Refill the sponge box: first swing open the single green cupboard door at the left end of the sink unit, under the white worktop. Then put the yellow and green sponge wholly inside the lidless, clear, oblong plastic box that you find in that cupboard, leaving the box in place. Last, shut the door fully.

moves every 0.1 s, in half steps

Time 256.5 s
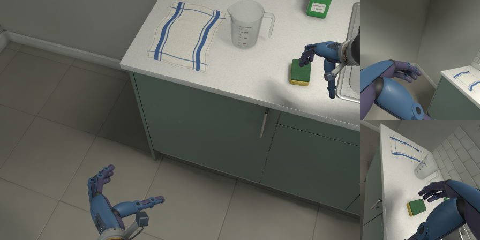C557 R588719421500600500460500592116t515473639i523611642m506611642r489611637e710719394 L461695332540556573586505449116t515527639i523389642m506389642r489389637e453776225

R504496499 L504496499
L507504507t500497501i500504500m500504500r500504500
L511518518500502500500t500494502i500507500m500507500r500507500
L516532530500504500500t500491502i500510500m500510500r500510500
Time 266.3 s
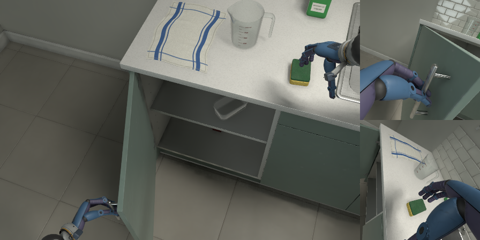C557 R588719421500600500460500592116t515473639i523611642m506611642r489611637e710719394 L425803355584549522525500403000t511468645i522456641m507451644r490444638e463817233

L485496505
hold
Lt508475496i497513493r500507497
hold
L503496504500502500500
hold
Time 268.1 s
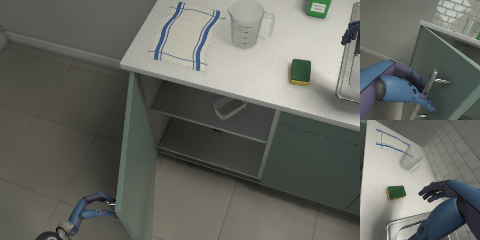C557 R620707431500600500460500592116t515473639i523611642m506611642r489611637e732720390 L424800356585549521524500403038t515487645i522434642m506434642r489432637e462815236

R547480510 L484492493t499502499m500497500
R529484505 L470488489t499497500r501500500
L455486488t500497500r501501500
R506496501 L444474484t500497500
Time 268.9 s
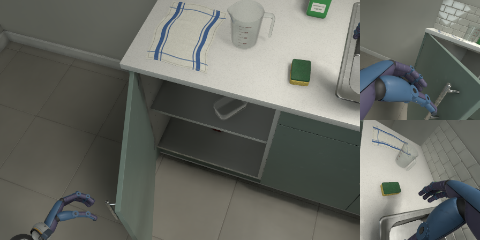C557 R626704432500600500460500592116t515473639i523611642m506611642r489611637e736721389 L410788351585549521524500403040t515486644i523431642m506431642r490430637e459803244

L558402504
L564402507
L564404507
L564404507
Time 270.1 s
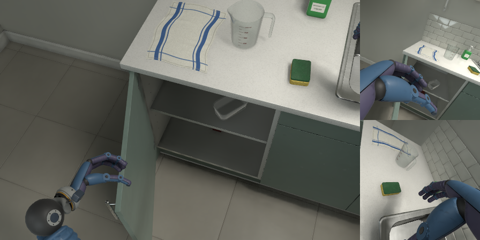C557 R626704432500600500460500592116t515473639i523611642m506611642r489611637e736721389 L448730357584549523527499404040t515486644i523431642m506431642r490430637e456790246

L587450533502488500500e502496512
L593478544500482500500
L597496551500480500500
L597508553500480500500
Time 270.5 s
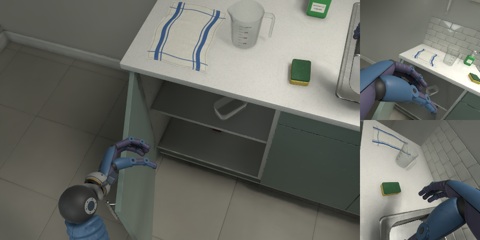C557 R626704432500600500460500592116t515473639i523611642m506611642r489611637e736720389 L466725366580550532538500407040t515486644i523431642m506431642r490430637e457790247

L596512556500480500500
L595508554500480500500
L595510554500478500500
L597510553500478500500
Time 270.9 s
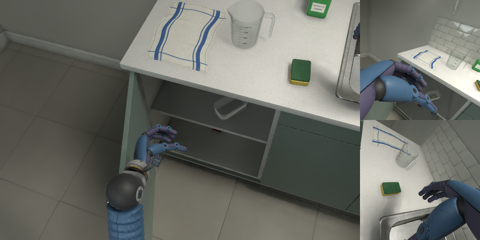C557 R626704432500600500460500592116t515473639i523611642m506611642r489611637e736720389 L486728378575550544551499414040t515486644i523431642m506431642r490430637e458792251

L597510553500480500500
L596510556500480502500
L596510556500478502500
L597510553500478500500e517498560
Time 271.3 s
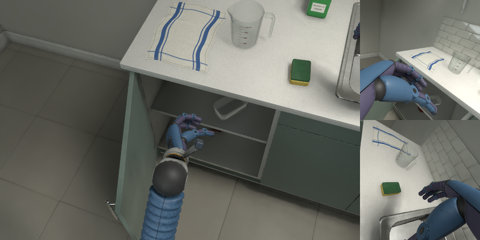C557 R626704432500600500460500592116t515473639i523611642m506611642r489611637e735720389 L505731391567551555563500423040t515486644i523431642m506431642r490430637e460793261

L597510553500480500500
L595512554500480500500
L598510555500480502500
L598510555500478502500
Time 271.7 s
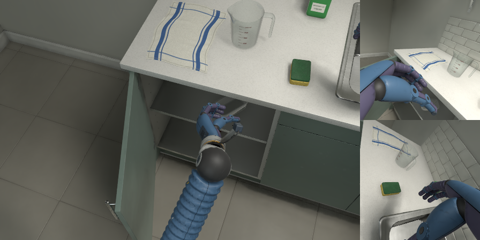C557 R626704432500600500460500592116t515473639i523611642m506611642r489611637e735721389 L524734403558551564574500433040t515486644i523431642m506431642r490430637e466792276

L598510555500478500500
L596512556500480500500e549494591
L596510556500480500500e553490590
L595510554500478502500e562490592
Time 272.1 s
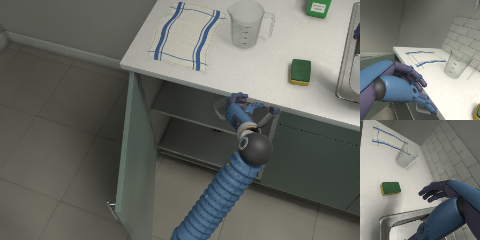C557 R626704433500600500460500592116t515473639i523611642m506611642r489611637e735721389 L544737416548551572583499445040t515486644i523431642m506431642r490430637e476790295

L595510554500478502500e568490593
L595512554498478500500e573490590
L596512556498480500500e579488589
L593510554500480500500e580486583
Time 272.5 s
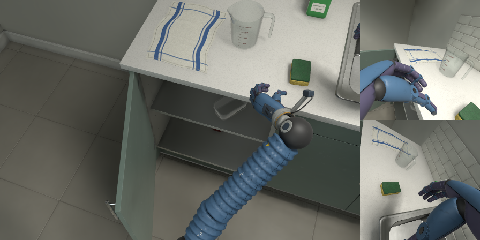C557 R626704433500600500460500592116t515473639i523611642m506611642r489611637e735720389 L563740428536552578591500459040t515486644i523431642m506431642r490430637e491787315

L591512552500480500500e583488578
L584512550500480500500e582488570
L575506543500484502500e574486560
L559504534500486502500e564490547
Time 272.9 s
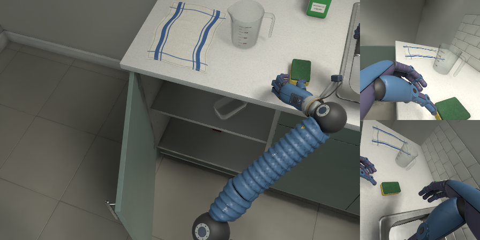C557 R627704433500600500460500592116t515473639i523611642m506611642r489611637e735720389 L581743439525552582596500471040t515486644i523431642m506431642r490430637e507783329

L545504526500488500500e551496535
L532500517
hold
hold
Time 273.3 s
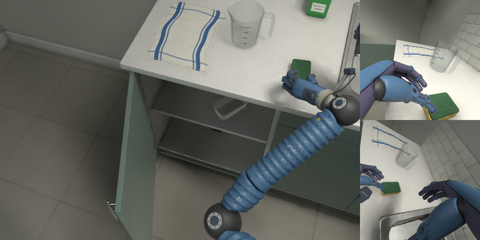C557 R627704433500600500460500592116t515473639i523611642m506611642r489611637e735720389 L588744444520553583597500476040t515486644i523431642m506431642r490430637e515781335

R497496496
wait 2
L500496498
L499496496
R497492494 L497496496
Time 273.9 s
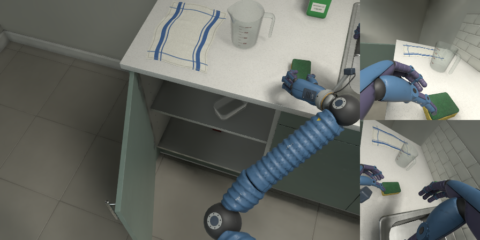C557 R626704433500600500460500592116t515473639i523611642m506611642r489611637e735720389 L588744444520552583597500476040t515486644i523431642m506431642r490430637e515781335

L495496497
hold
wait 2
L499496496t500502500i500498501
Lt500512501i501487503m500492502r500508496
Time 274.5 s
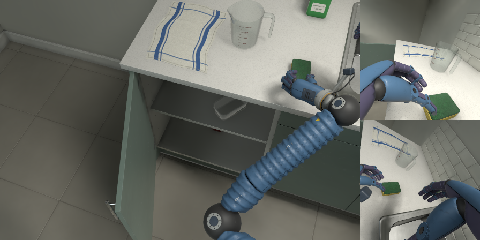C557 R626704432500600500460500592116t515473639i523611642m506611642r489611637e735720389 L587744444520552583597500476040t515486644i523430642m506431642r490430637e514781334

Lt500523499i501473502m500478502r500528480
Lt500533496i501468500m500472502r501537456
Lt500531493i500473497m500469498r501526448
Lt500519495i500485498m500479498r502510458
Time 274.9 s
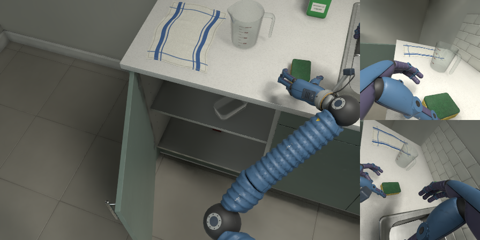C557 R626704432500600500460500592116t515473639i523611642m506611642r489611637e735720389 L587744444520552583597500476105t515519642i524396643m506401644r490468593e514781334

Lr501501479
Lr500500491
hold
L501504506t500497502i500504500m500504500
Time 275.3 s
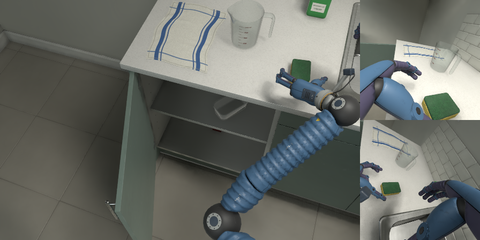C557 R626704432500600500460500592116t515473639i523611642m506611642r489611637e735720389 L587744444520552583597500476116t515526639i524389642m506390642r491469571e514781334

L503518518t500493502i500507500m500507500
L507532529t500490502i500510500m500510500
L508538535t500490501i500510500m500510500e515522505
L510540531t500492503i500510500m500510500e513522506
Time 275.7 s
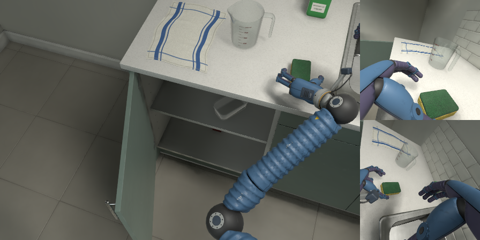C557 R626704432500600500460500592116t515473639i523611642m506611642r489611637e735720389 L589751450520553583597500476101t515516641i524400642m506400642r491469571e517784335

Re500502500 L506538523t500496503i500510500m500510500e511524502
L503536516t500497501i500505500m500505500e508526501
L500524510t500494498i500503500m500504500
L501514504t500495501r500500499
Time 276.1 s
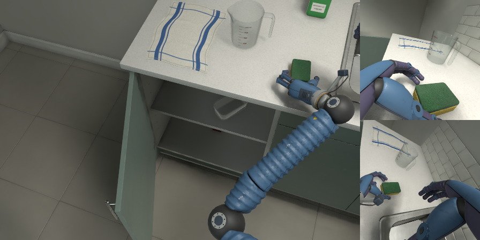C557 R626704432500600500460500592116t515473639i523611642m506611642r489611637e735719389 L589758454520552583597500476086t515510643i524409642m506409642r491469571e518788336

R497498496 L500506500t500486504i499506500m500506499r500499497
L500498498t500505498i500501500m500500499r501500500
Lt500506499m500499500r500500501
Lt500504496
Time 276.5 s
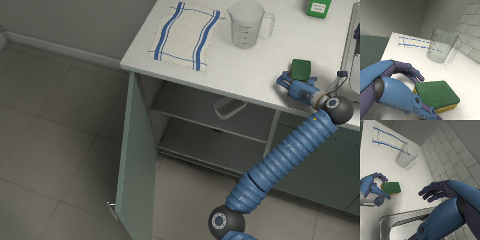C557 R626704432500600500460500592116t515473639i523611642m506611642r489611637e735719389 L590760454520552583597500476084t515510644i524411642m506411642r492469570e518789336

Lt500495502i500504500m500504500r500500499
R499496496 Lt500499499i500502500m500502500r500500501
Lt500497498i500504500m500504500
Lt500496498i500506500m500506500r500500501
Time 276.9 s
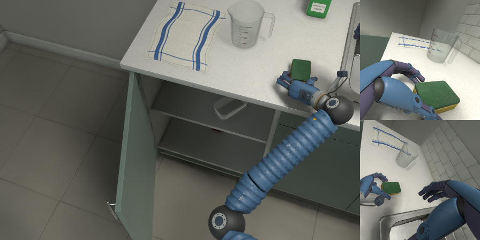C557 R626704432500600500460500592116t515473639i523611642m506611642r489611637e735719389 L590760454520552583597500476080t515509643i524414642m506413642r491469571e518789336

Lt500490500i500509500m500509500
Lt500491501i500511500m500511500
Lt500491501i500506500m500510500
Lt500490502i500505500m500505500
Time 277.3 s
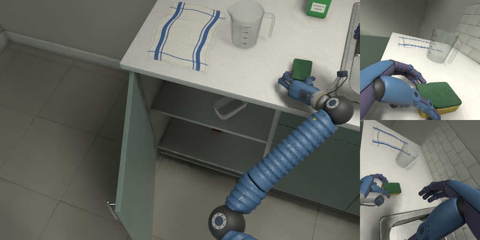C557 R626704432500600500460500592116t515473639i523611642m506611642r489611637e735719389 L590759454520552583597500476060t515499643i524424643m506424643r491469571e518789336

Lt500496501i500502500
Lt500487502i499509498m500508497r500500497
Lt500475503i499514497m500514496r500500496
Lt501467502i498517496m499517495
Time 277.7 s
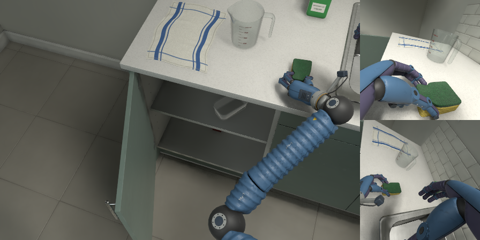C557 R626704432500600500460500592116t515473639i523611642m506611642r489611637e735719389 L590759454520552583597500476045t515490645i523430641m507429641r491468568e518789336

L499494496t501470500i499515496m499515495r500499496
L496484491t500480499i499511497m500512497r500499496
L493470483t500490499i500508499m500509499
L485456474500502500500t499495500i500506500m500507500r500499497e485484495
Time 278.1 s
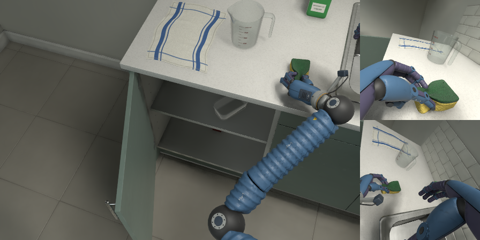C557 R626704432500600500460500592116t515473639i523611642m506611642r489611637e735719389 L589757453520552583597500476026t515478645i523438640m506436641r491468564e518788335

L473446466500506500500t500496500r500499497e471480485
L446450461498514500500t500497500i500504500m500506499r500499497e447490467
L421460458496520503500t500497500i500502500m500505499r500499497e425504449
L401480459496526503500t500497500m500504499r500499500e410518431
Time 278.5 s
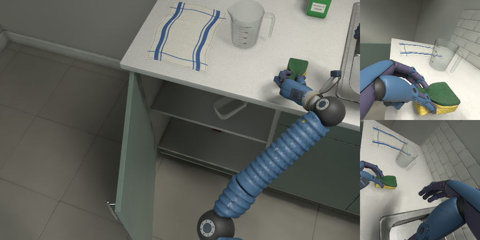C557 R626703432500600500460500592116t515473639i523611642m506611642r489611637e735719389 L579748445527554580595501468032t515484644i524439642m506436642r491466560e507785329

L391492461496530503500t500497500r500500502e408524421
L387494462496532503500t500497500i499501500m500504499r500501504e411524415
L389496461496532503500t500497500m500503499r500502504e417522414
L390496463496532501500t500497500r500501504e425518414
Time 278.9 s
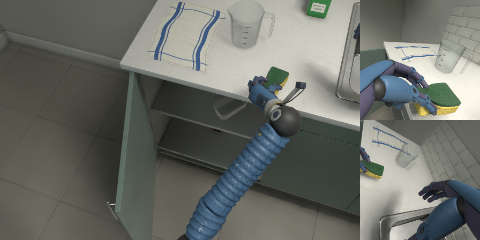C557 R626704432500600500460500592116t515473639i523611642m506611642r489611637e736720389 L557747437542557571585502448035t515486644i524437643m507435643r491467563e488788311

L390498465496532501500t500498500r500501503e434516417
R500494498 L388496464496532503500r500500503e442512419
L390502463496530503500e449512424
L395514460496528503500i500502499r500500502e456516427
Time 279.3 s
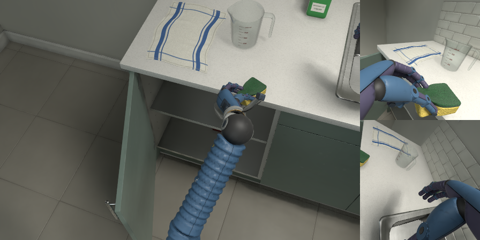C557 R626703432500600500460500592116t515473639i523611642m506611642r489611637e736719389 L535748429556559558571501430037t515488644i524437643m507434643r491468567e475790294

L407536460494526503500e463524430
L432560460496518503500r500501501e471536432
L456584461496510501500e478548433
L475598462
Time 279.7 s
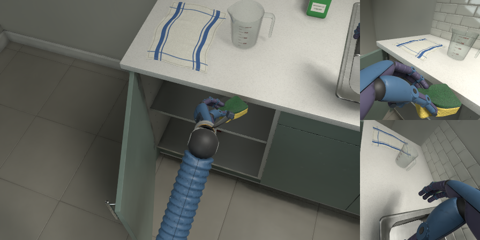C557 R626703432500600500460500592116t515473639i523611642m506611642r489611637e736719389 L520761421562562548561500421037t515488644i524436643m507434643r491468569e468796279

L479602463498502502500
L483602462498502502500
L483600462496502503500e490542437
L481600465r500500501e490536437
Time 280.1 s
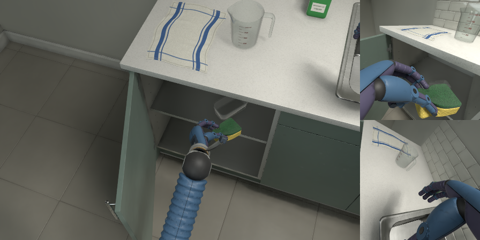C557 R626703432500600500460500592116t515473639i523611642m506611642r489611637e736720389 L516783413562564546560499420037t515488644i524436643m507434643r491469569e465806264

R502498498 L483596464
L484592468498502500500
L487578472496502503500
L490562477
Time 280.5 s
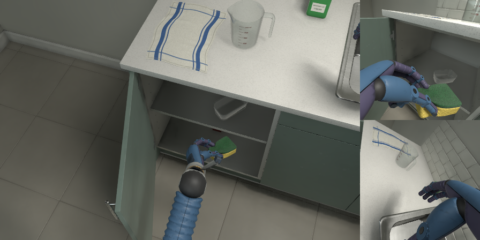C557 R626704432500600500460500592116t515473639i523611642m506611642r489611637e736720389 L512802406562565544559499419037t515488644i524436643m507434643r491469570e464813252

L492546481
L496524491
hold
hold
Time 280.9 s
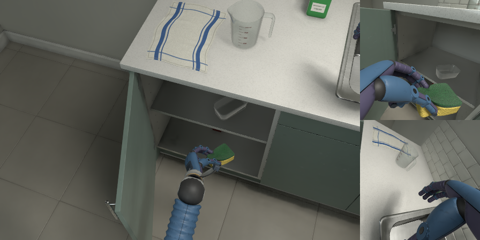C557 R626704432500600500460500592116t515473639i523611642m506611642r489611637e735720389 L511809404562565544559499419037t515488644i524436643m507434643r491469570e464815248

hold
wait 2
L504496499
hold
hold
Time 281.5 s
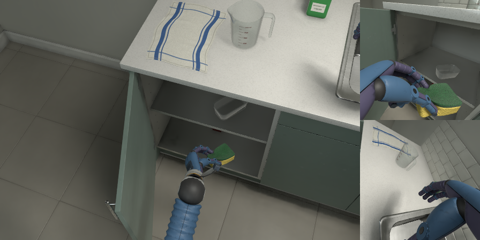C557 R626704432500600500460500592116t515473639i523611642m506611642r489611637e735720389 L511809404562565544559498419037t515488644i524436643m507434643r491469570e464815248

L502496502
L505502517
L507508535
L510516555e520516553
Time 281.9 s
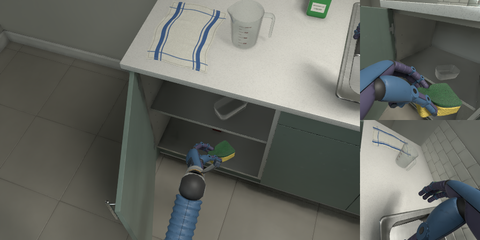C557 R626704432500600500460500592116t515473639i523611642m506611642r489611637e736720389 L512811409562565544559498419037t515488644i524436643m507434643r491469570e465816252

L511520569502500500500e526518564
L513524583e534522577
L515528593504500499500e540524586
L516530599e545522589
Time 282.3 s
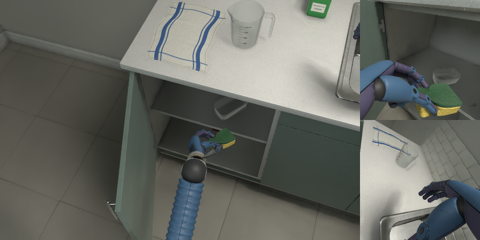C557 R626704432500600500460500592116t515473639i523611642m506611642r489611637e736720389 L515817427563564544558499419037t515488644i524436643m507434643r491469570e471819266

L516532601502498498500e550520593
L517528603e553516592
L517532603504498499500e557512591
L515532603
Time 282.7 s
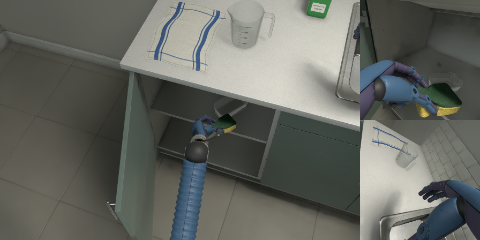C557 R626704432500600500460500592116t515473639i523611642m506611642r489611637e736720389 L518825449563563545559499419037t515488644i524436643m507434643r491469570e481822285

L516530601504498499500
L521528602504500499500
L527526601504500499500
L532520596504500499500
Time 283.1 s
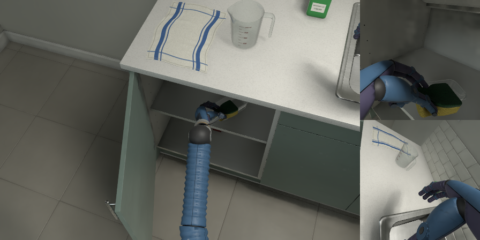C557 R626704432500600500460500592116t515473639i523611642m506611642r489611637e736720389 L523831471565561546558500418037t515488644i524436643m507434643r491469570e494822303

L534514587506500501500e570480583
L534510573504502501500
L529504560504502499500
L524502544
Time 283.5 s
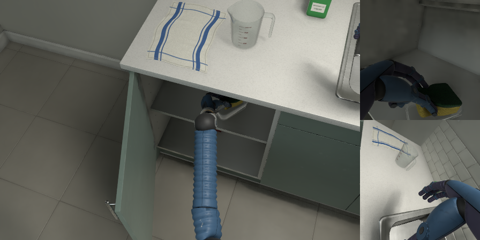C557 R626704432500600500460500592116t515473639i523611642m506611642r489611637e736719389 L529834486566560546556502417037t515488644i524436643m507434643r491469570e507817318

L516502532504500499500
L509498515
hold
L500494498
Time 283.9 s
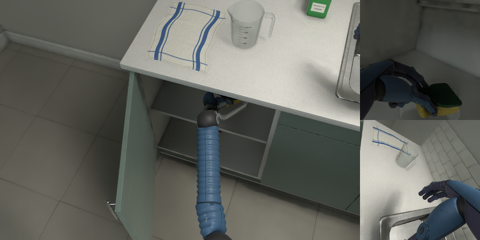C557 R626704432500600500460500592116t515473639i523611642m506611642r489611637e736719389 L531834489566559547556503417037t515488644i524436643m507434643r491469570e511816322

hold
hold
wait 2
L497494494
hold
